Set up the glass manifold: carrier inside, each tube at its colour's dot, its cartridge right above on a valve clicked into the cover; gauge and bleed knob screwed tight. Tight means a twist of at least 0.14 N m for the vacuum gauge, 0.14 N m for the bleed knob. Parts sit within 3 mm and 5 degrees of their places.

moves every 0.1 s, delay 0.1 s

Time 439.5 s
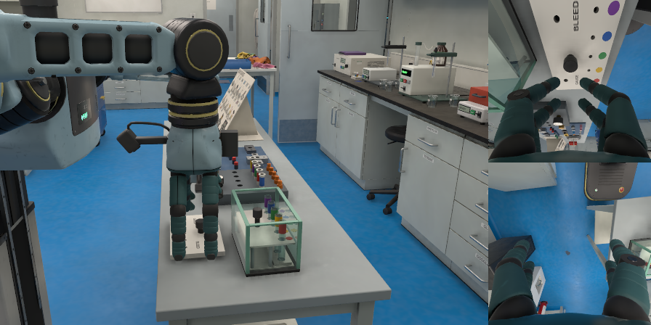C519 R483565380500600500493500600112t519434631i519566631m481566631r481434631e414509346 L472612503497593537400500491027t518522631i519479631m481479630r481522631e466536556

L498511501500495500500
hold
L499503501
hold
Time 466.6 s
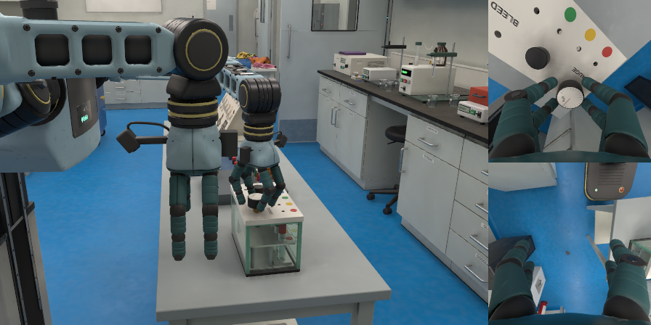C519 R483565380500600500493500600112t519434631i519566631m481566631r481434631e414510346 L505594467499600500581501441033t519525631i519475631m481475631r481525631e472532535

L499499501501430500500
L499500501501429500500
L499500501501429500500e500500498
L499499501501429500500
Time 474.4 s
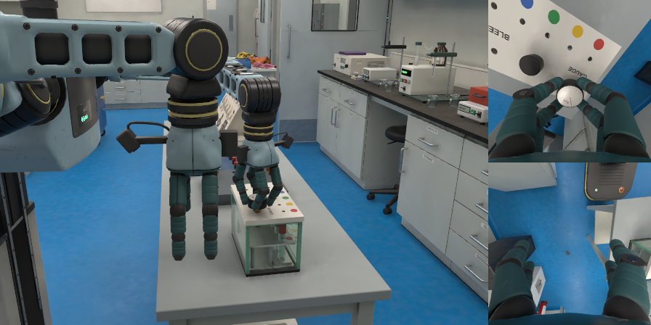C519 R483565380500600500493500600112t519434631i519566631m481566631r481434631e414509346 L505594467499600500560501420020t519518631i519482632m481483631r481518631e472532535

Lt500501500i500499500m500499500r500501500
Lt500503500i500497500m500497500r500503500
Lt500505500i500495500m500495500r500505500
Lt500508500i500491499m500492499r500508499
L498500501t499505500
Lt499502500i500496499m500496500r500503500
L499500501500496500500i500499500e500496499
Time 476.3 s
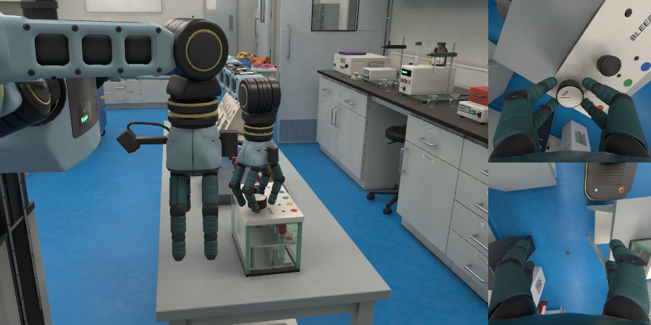C519 R483565380500600500493500600112t519434631i519566631m481566631r481434631e414509346 L505594466499600500564500577035t518525631i519474631m481475631r481525631e472532535

L499499501501429500500
L498500501500429500500e500500500
L498500501500429500500
L499499501500430500500e500497500
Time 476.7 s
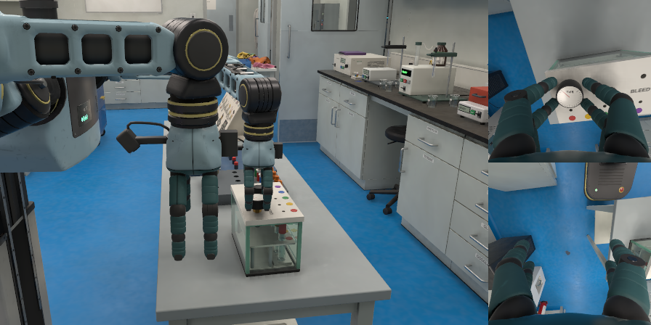C519 R483565380500600500493500600112t519434631i519566631m481566631r481434631e414509346 L505594466499600500488499599035t518525631i519474631m481475631r481525631e472531535

L499499501500430500500
L499499501501429500500
L499500501501429500500e500499499
L499500501500429500500
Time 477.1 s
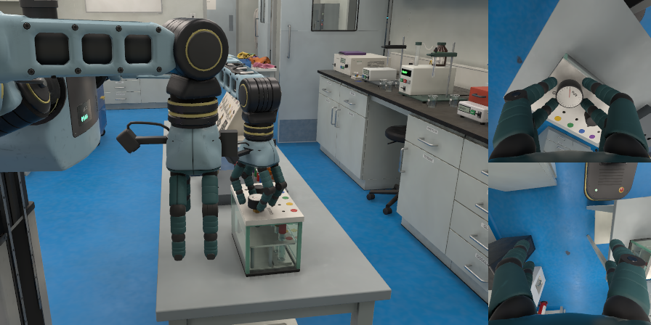C519 R483565380500600500493500600112t519434631i519566631m481566631r481434631e414509346 L505594466499600500420499560035t518525631i519474631m481475631r481525631e472531535

L499499501500430500500
L499499501500430500500e501499499
L499499501501430500500
L499499501501429500500
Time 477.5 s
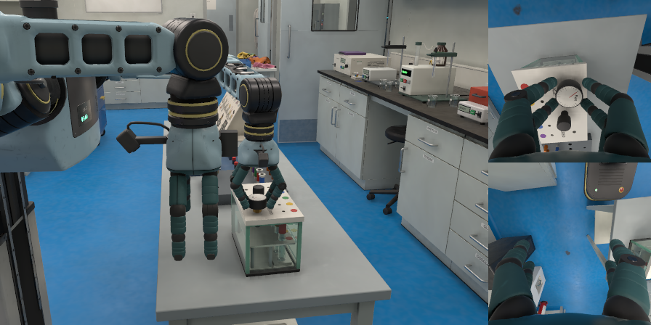C519 R483565380500600500493500600112t519434631i519566631m481566631r481434631e414509346 L505594466499600500402499483035t518525631i519474631m481475631r481525631e472531535

L498499501501429500500e501498499
L498500501501429500500
L499500501501430499500e501497499
L499500501501433499500
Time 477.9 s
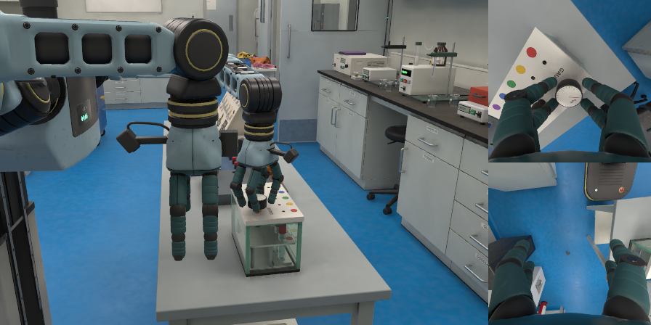C519 R483565380500600500493500600112t519434631i519566631m481566631r481434631e414509346 L505594466498600500445499416035t518525631i519474631m481475631r481525631e472530535

L499499501500452499500
L499499501500474500500
L499499501500490500500
hold
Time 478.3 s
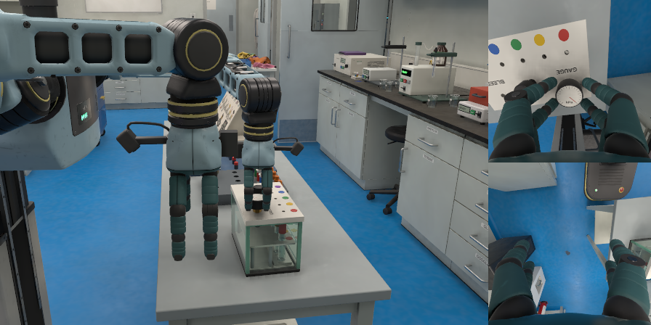C519 R483565380500600500493500600112t519434631i519566631m481566631r481434631e414508346 L505594466499600500502500400035t518525631i519474631m481475631r481525631e472530535

hold
hold
Lt500489500i500511500m500511500r500489500
Lt500497499i500504499m500505499r500495499
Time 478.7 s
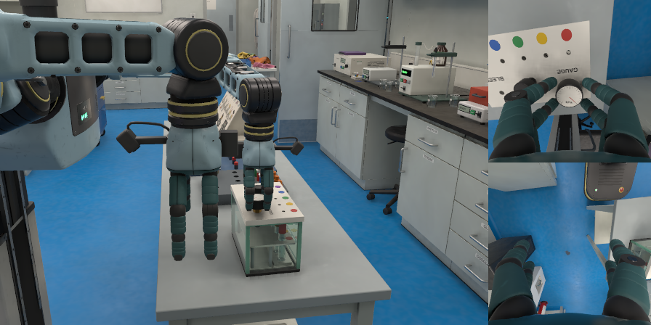C519 R483565380500600500493500600112t519434631i519566631m481566631r481434631e414508346 L505594466499600500505500400034t518525631i519475631m481475631r481525631e472530535

Lt500497500i500503500m500504500r500496500
Lr500495500
Lt500501500i500499500r500496500
Lt500501500r500498500
L499500501500512500500t500497500i500505499m500505499r500496499
Re501501501 L499500501499533500500t500493498i500510497m500510496r500491496e500499499
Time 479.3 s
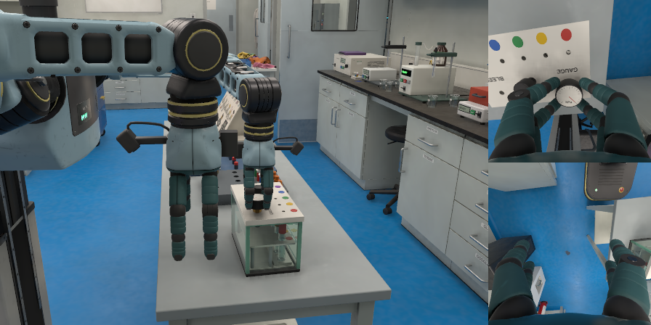C519 R483565380500600500493500600112t519434631i519566631m481566631r481434631e414508346 L505594466499600500504500400026t518521631i519479631m481480631r481518631e472530534

L499500501499553500500t500492498i500512497m500512496r500489496
L499499501499564500500t500495498i500510497m500509497r500491496
L499499501499569500500i500510497m500510497r500490497
L499499501499570500500t500494498i500511496m500511496r500489496e501501499
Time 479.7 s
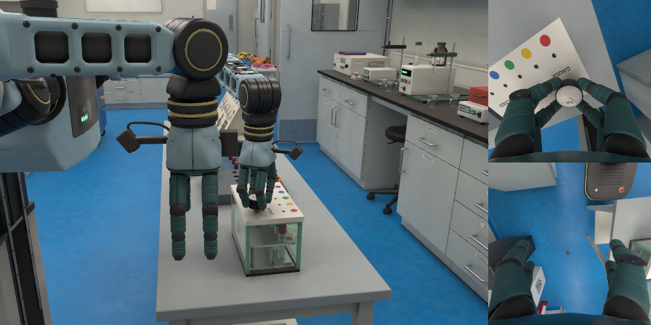C519 R483565380500600500493500600112t519434631i519566631m481566631r481434631e414509347 L505594466499600500457500410020t518518630i519481630m481483630r481516631e472530535

L499499501499570500500
L499499501499570500500
L498499501499570500500e501500499
L498499501499570500500
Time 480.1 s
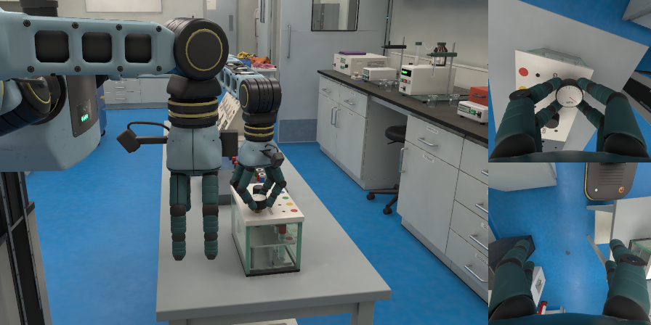C519 R483565380500600500493500600112t519434631i519566631m481566631r481434631e414508347 L505594466499600500405499468020t519518630i519482630m481483630r481516631e472531535

L498499501499570500500
L499499501499570500500
L499499501499571500500e501499498
L499499501499571500500
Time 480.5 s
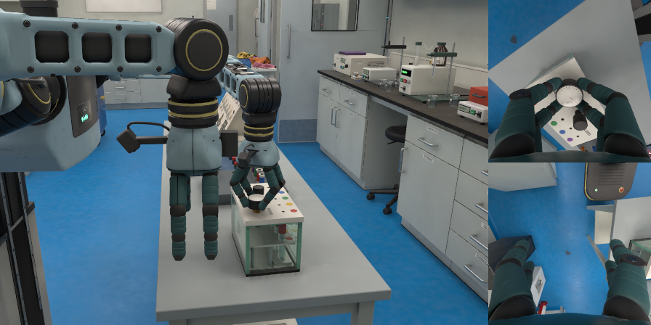C519 R483565380500600500493500600112t519434631i519566631m481566631r481434631e414508347 L505594466499600500411499546020t519518630i519482630m481483630r481516631e472531535

L499499501499571500500
L499499501499570500500
L499499501499570500500e500500499
L499499501499570500500
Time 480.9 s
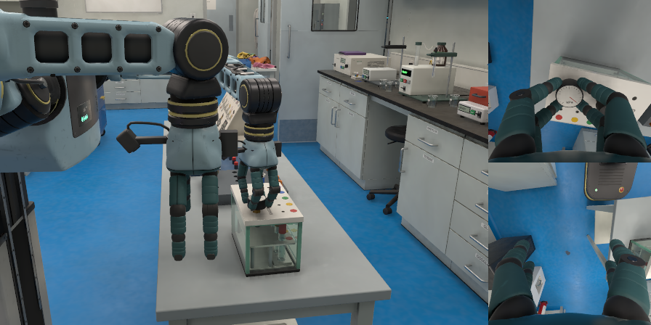C519 R483565380500600500493500600112t519434631i519566631m481566631r481434631e414508347 L505594466499600500472500596020t519518630i519482630m481483630r481516631e472531535

L498499501500570499500
L498499501499570500500
L499499501499570500500e500499499
L499499501499570500500
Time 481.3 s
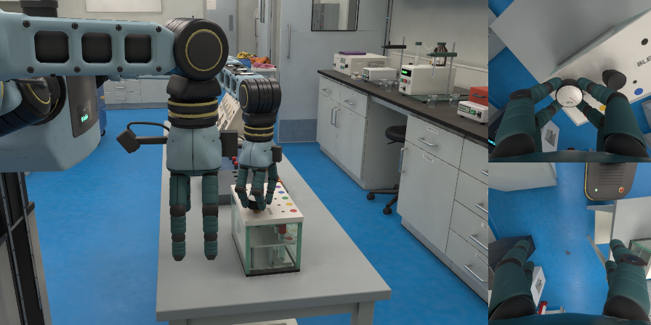C519 R483565380500600500493500600112t519434631i519566631m481566631r481434631e414508347 L505595466499600500550501587020t519518630i519482630m481483630r481516631e472532535

L498499501499570499500
L498499501499570499500
L499499501500570500500e500501497
Re502503499 L499499502500571500500
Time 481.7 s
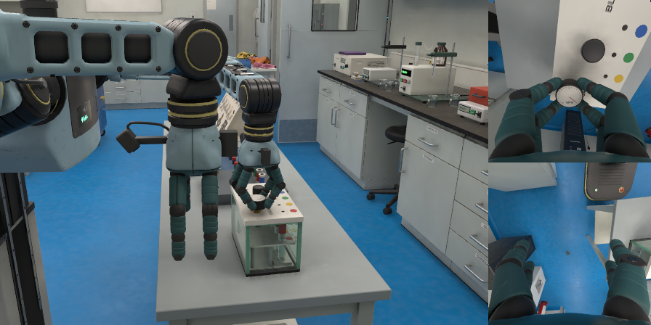C519 R483565380500600500493500600112t519434631i519566631m481566631r481434631e414508347 L505595466499600500597501524020t519518630i519482630m481483630r481516630e472532535

L499499502499571500500
L499499501499570500500e500499499
L499499501499559500500
L499499501499540500500
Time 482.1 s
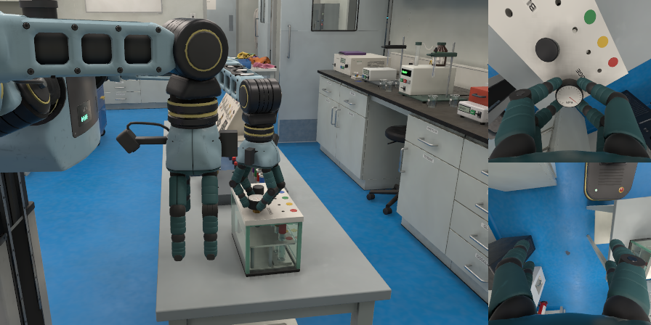C519 R483565380500600500493500600112t519434631i519566631m481566631r481434631e414509347 L505595466499600500584501446020t519518630i519482630m481483630r481516630e472532535

L499499501500521500500
hold
Lt500497500i501507498m501506499r501493498
Li501507498
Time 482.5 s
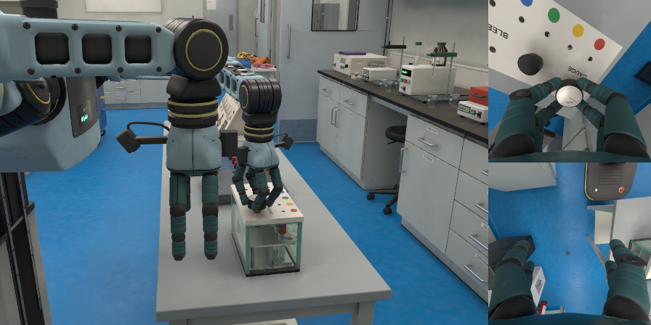C519 R483565380500600500493500600112t519434631i519566631m481566631r481434631e414509347 L505595466499600500560501420020t519518630i519482630m481483630r481516630e472532535

Lt500497499i501507498m501506498r501493497
Li501508498m501506498r501492497
Lt500498499i501506498m501505498r501494498
Lt500499500i500502499m500502499r500498499
Lt500501500i500499500m500499500r500501500
Lt500503500i500497500m500497500r500503500
Lt500505500i500495500m500495500r500505500
Lt500506500i500494500m500493500r500508500
Lm500494500
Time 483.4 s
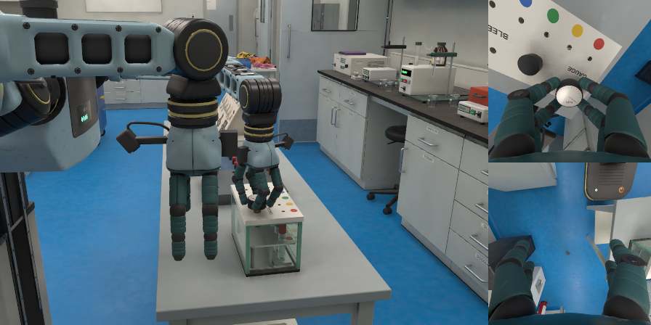C519 R483565380500600500493500600112t519434631i519566631m481566631r481434631e414509347 L505595466499600500560501420026t519521630i519478631m481480631r481519631e472532534

Lt500502500i500499500m500497500r500504500
L499499501499497499500r500501500
L499499501500480499500
L499499501500461500500
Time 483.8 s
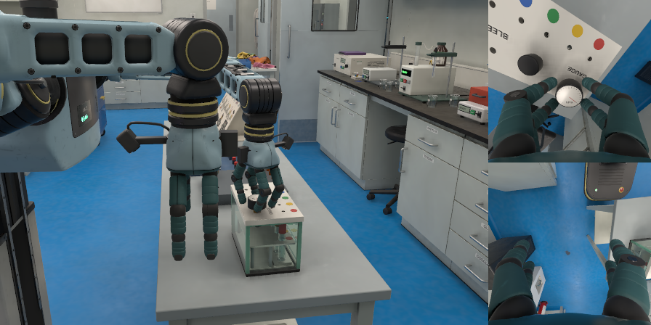C519 R483565380500600500493500600112t519434631i519566631m481566631r481434631e414509347 L505595466499600500561501421034t519525630i519475631m481475631r481525631e472532535

L498500501500446500500e500498500
L498500501500440500500
L499500501501438500500t500500501
L499499502501437500500
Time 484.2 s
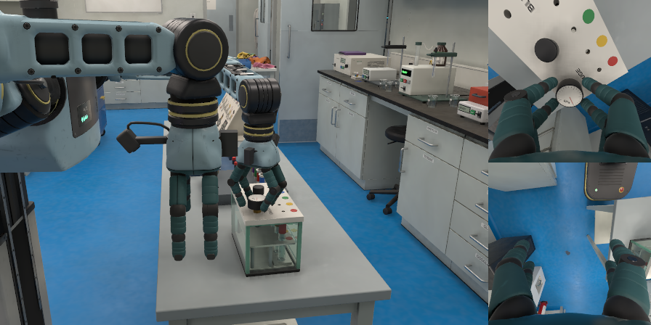C519 R483565380500600500493500600112t519434631i519566631m481566631r481434631e414509347 L505595466499600500592501461033t519525630i519475631m481475631r481525631e472532535

L499499501501437500500
L499499501500437500500e500498500
L499500501500437500500
L499499501500437500500
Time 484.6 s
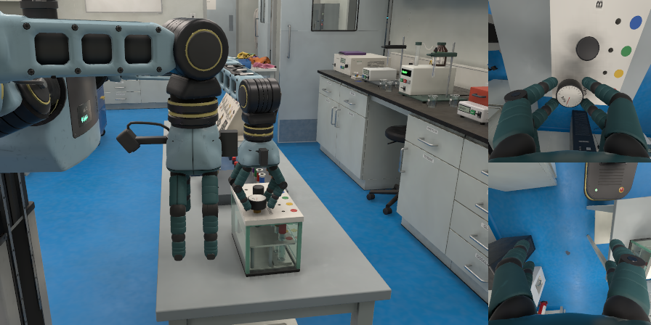C519 R483565380500600500493500600112t519434631i519566631m481566631r481434631e414509347 L505595466499600500595501532033t519525631i519475631m481475631r481525631e472532535

L498499501501437500500
L498499501501437500500e500500498
L499500501500437500500
L499500502500441500500
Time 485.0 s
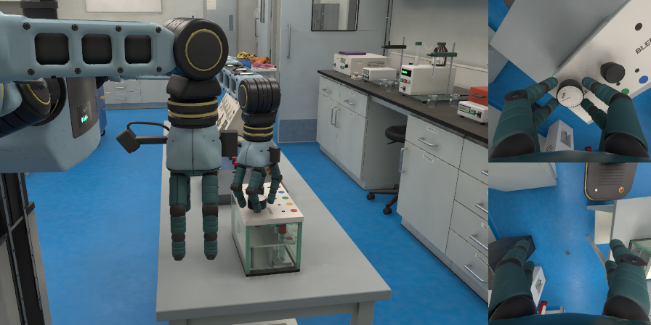C519 R483565380500600500493500600112t519434631i519566631m481566631r481434631e414509347 L505594466499600500550500587033t519525631i519475631m481475631r481525631e472532535

L499500502500457500500e500498500
hold
hold
hold
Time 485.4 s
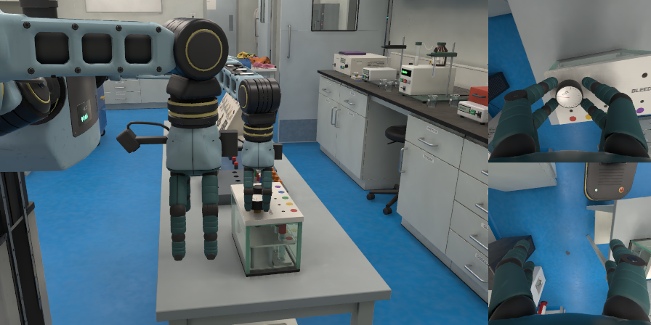C519 R483565380500600500493500600112t519434631i519566631m481566631r481434631e414509347 L505595467499600500498500600033t519525631i519475631m481475631r481525631e472531535

hold
hold
Lt500489499i500511500m500511500r500489500
Lt500496499i500504499m500504499r500496499
Lt500496500i500503500m500503500r500497500
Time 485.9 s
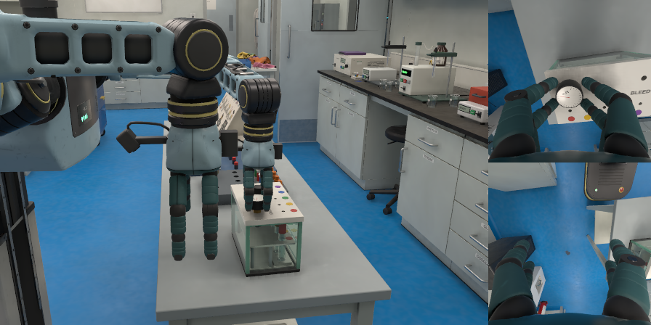C519 R483565380500600500493500600112t519434631i519566631m481566631r481434631e414509347 L505595467499600500496500600029t519523631i519477631m481477631r481523631e472531535

Lt500496500r500496500
Lt500496501i500498501m500499501r500496501
Lt500498500m500499500
L499499500500511500500t500498499i500505499m500506499r500496499
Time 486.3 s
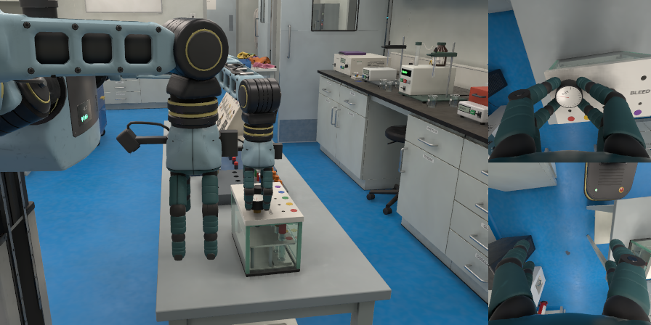C519 R483565380500600500493500600112t519434631i519566631m481566631r481434631e414509347 L505595467499600500496500600021t519517632i519479631m481479631r481518631e472531535

L499500500499530500500t500494497i500511497m500513496r500491496
L499500500499548500500
L499499501499558500500t499494498i500509497r500489496
L499499501499562500500t499493497i500510496m500511496r500488495e500500499
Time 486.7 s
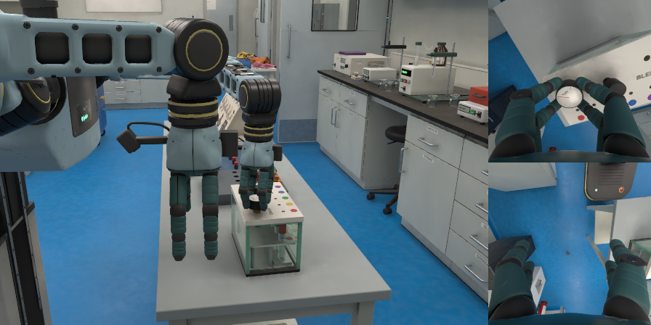C519 R483565380500600500493500600112t519434631i519566631m481566631r481434631e414509347 L505595467499600500531501595017t519516630i519482630m481482630r481518631e472532535

L498499501499563500500t499492497i500511496m500513495r500486495
L498499501499563499500i500512496
L498499501500563499500r500486495
L499499501500563499500e500500498
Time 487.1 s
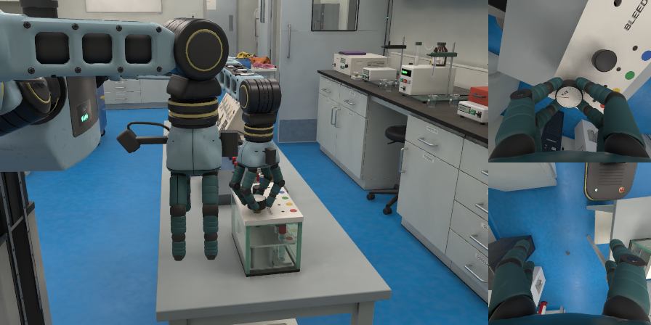C519 R483565380500600500493500600112t519434631i519566631m481566631r481434631e414509347 L505595467499600500586501551017t519515630i519483630m481482630r481517631e472532535

L499499501500563500500
L499499501499563500500
L498499501499563500500e500498500
L498499501499554500500
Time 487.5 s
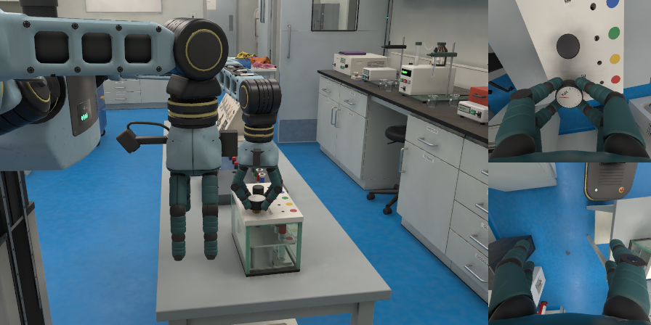C519 R483565380500600500493500600112t519434631i519566631m481566631r481434631e414508347 L505595467499600500598501481016t519515630i519483630m481482630r481517631e472532535

L498499501500537500500
L498499501500520500500
hold
hold
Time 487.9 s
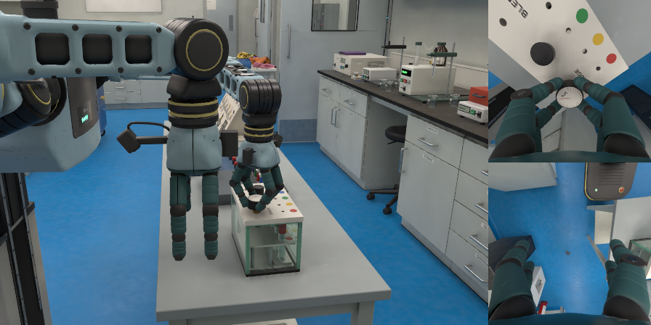C519 R483565380500600500493500600112t519434631i519566631m481566631r481434631e414509347 L505595467499600500583501444013t520513629i519483630m481484630r481517631e472532535

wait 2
Lt499495498r500487495
Lt499499499i500507497m500507497r500491496
Lt498506501i500498500m500498500r500500499
Lt498511502i500492501m500492501r500507500
Lt498512501i500491501m500491501r500507500
L499499501t499509501i500492501m500492501r500507501
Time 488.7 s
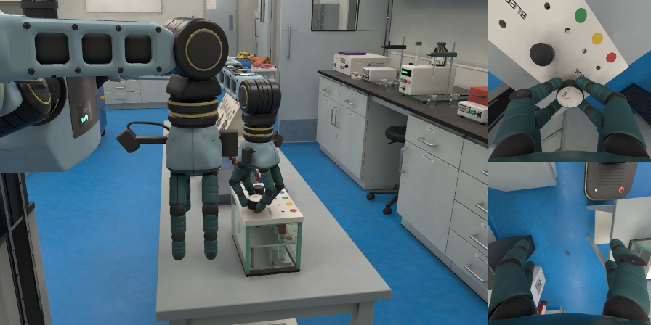C519 R483565380500600500493500600112t519434631i519566631m481566631r481434631e414509347 L505595467499600500582501443021t520519630i519481630m481481630r481520631e472532535

Lt499503500i500497500m500496500r500503500
Lm500499500r500501500
L499498502t500499500
L499492501
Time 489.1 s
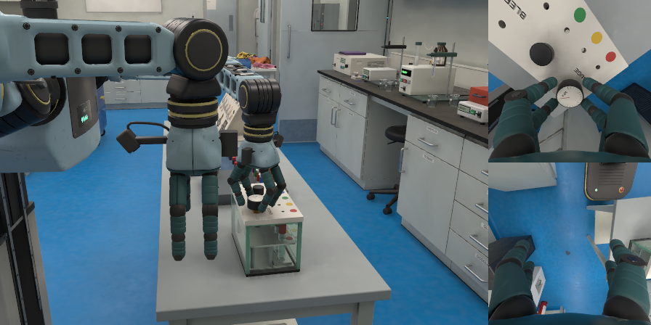C519 R483565380500600500493500600112t519434631i519566631m481566631r481434631e414509347 L505595467499600500582501443035t518526631i519475631m481474631r481526631e472532535

L499484501500499500500
L499471503500494500500
L499460508500487500500
L496453521500476500500
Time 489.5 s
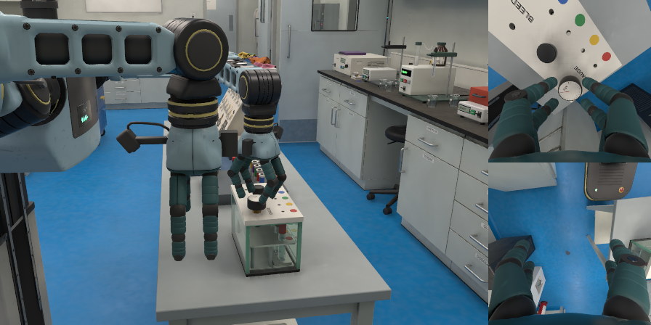C519 R483565380500600500493500600112t519434631i519566631m481566631r481434631e414509347 L505589467499600500584501446034t519525631i519475631m481475631r481525631e472530535

L493453536500467500500e494476533
L490462552500458500500e489479548
L488475564501452500500e484486556
L488488570501448501500e479493559
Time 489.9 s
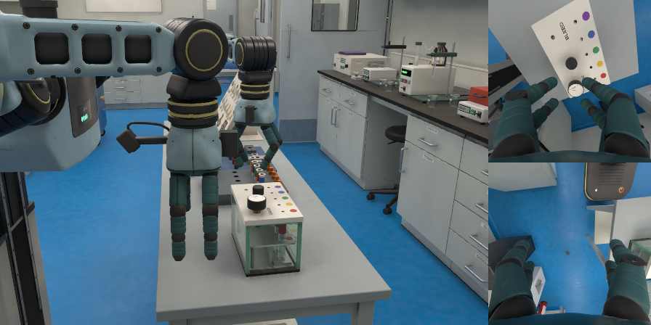C519 R483565380500600500493500600112t519434631i519566631m481566631r481434631e414509347 L503574479500600499598500481034t519525631i519475631m481475631r481525631e470523545

L488498571501446501500e474498559
L488505570501446501500e471502555
L488508568501445501500e468503551
L488511567501445501500
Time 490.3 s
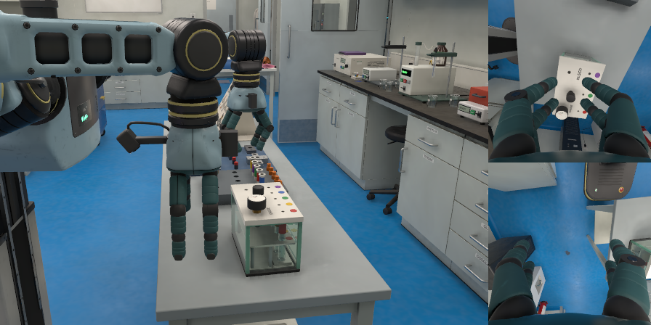C519 R483565380500600500493500600112t519434631i519566631m481566631r481434631e414509347 L499574501500600500591500541034t519525631i519475631m481475631r481525631e461521565

L488512567500445501500
L487513567500445501500
L487513568501445501500
L485514568501445501500
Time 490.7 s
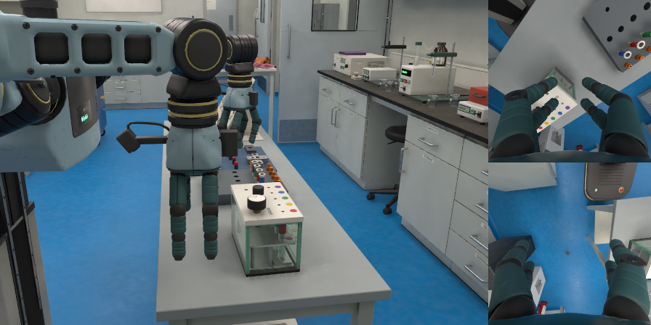C519 R483565380500600500493500600112t519434631i519566631m481566631r481434631e414509347 L495577523500600499550501587034t519525631i519475631m481475631r481525631e448524581

L484515568501445501500
L482516569501445501500
L481517569501445500500
L479520570501445500500
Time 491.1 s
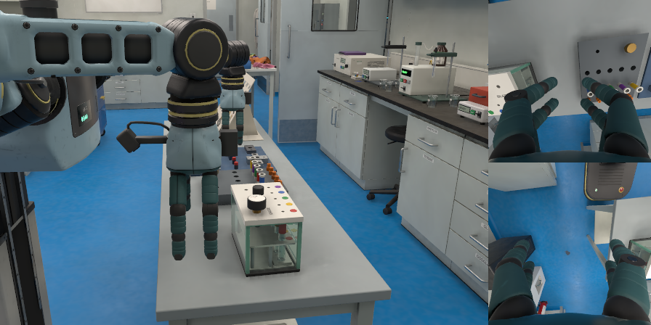C519 R483565380500600500493500600112t519434631i519566631m481566631r481434631e414509347 L490582545500600499489501599034t519525631i519475631m481475631r481525631e432527592

L478524569501445500500
L476530569500445500500
L476536568500446500500
L477543561501451500500
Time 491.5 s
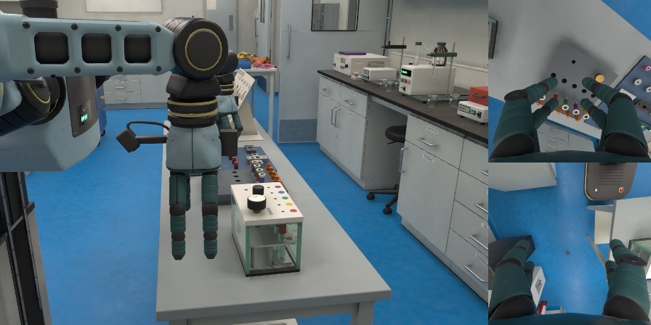C519 R483565380500600500493500600112t519434631i519566631m481566631r481434631e414509347 L483591568500600499432501574034t519525631i519475631m481475631r481525631e414531597

L479547552501456501500
L484546537501466500500
L488541524501474500500
L493532513501483500500
